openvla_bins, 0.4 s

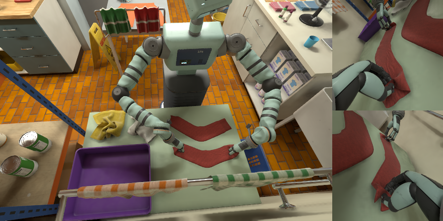R 65 214 876, -1 50 86, 85 45 -26, 3, tips 14 38 99, 17 50 102, 4 56 103. L 384 231 869, -1 50 87, 89 -38 23, 4, tips 14 -37 99, 18 -50 103, 4 -57 103. Base. Camera 1716, 1 -50 -86

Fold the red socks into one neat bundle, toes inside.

132 130 127 128 128 128 5 128 122 131 128 129 130 128 127 129 124 129 127 128 128 128 20 128 131 130 128 127 129 128 128 129 128 128 128
